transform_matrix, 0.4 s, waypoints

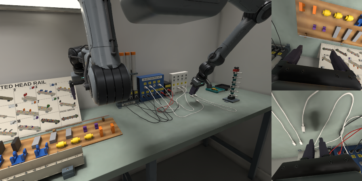R 290 -443 80, 43 4 -90, -8 100 0, 20. L 314 290 203, 25 0 -97, 0 100 -1, 94. Base. Camera -411 326 428, 87 -39 -31, -42 -91 -5
right matrix: -0.898 -0.084 0.431 0.290 -0.076 0.996 0.036 -0.443 -0.432 -0.001 -0.902 0.080; gripper: 0.020
left matrix: -0.969 -0.001 0.248 0.314 -0.003 1.000 -0.004 0.290 -0.248 -0.005 -0.969 0.203; gripper: 0.094
base: 0.000 0.000 0.000

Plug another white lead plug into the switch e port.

right matrix: -0.897 -0.098 0.431 0.257 -0.088 0.995 0.042 -0.492 -0.433 0.000 -0.902 0.065
left matrix: -0.969 -0.002 0.248 0.314 -0.003 1.000 -0.004 0.290 -0.248 -0.004 -0.969 0.203
